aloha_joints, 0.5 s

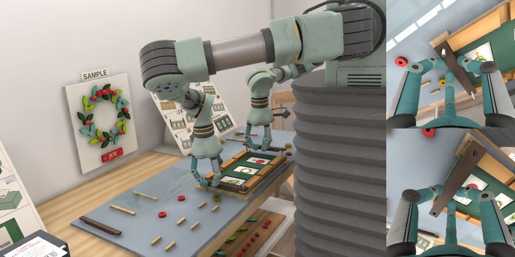R joints 65 27 -89 117 -152 112 143, 387 -86 61, 2 -3 -100, 1 100 -3, 23, tips 0 -23 147, 13 10 145, -15 10 144. L joints 87 40 -120 112 -122 69 -34, 416 193 41, -4 -6 -100, 0 -100 6, 24, tips 0 23 147, 15 -11 145, -15 -11 146. Torso joints 427. Base. Camera -139 964 492, 59 -75 -28, -80 -59 -9
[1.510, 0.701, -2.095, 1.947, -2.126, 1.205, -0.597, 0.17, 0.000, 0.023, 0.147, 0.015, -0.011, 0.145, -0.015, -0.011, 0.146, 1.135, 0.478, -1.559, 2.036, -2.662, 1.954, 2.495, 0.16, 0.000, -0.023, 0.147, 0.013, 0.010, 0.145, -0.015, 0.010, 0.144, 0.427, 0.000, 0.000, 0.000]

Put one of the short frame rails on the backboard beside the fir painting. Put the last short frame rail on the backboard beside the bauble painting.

[1.522, 0.705, -2.093, 1.957, -2.120, 1.213, -0.599, 0.24, 0.000, 0.028, 0.148, 0.020, -0.014, 0.145, -0.020, -0.014, 0.146, 1.129, 0.477, -1.560, 2.026, -2.662, 1.946, 2.491, 0.05, 0.000, -0.017, 0.144, 0.012, 0.007, 0.144, -0.013, 0.007, 0.143, 0.427, 0.000, 0.000, 0.000]
